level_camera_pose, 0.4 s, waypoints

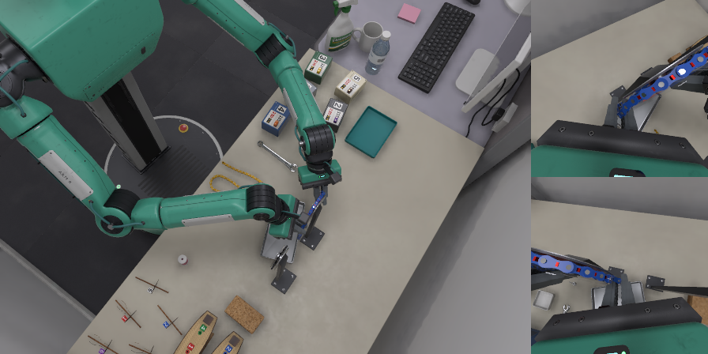R 107 1189 287, 54 83 -11, -22 1 -98, 7. L 165 1192 368, 12 84 -53, -97 0 -23, 7. Camera 1422, 0 94 35, 100 0 0
R527797322554583489478501402007 L541798342512584447403500477007

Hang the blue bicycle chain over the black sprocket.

R515765314551583479462500407000 L543766352526584453412500452000
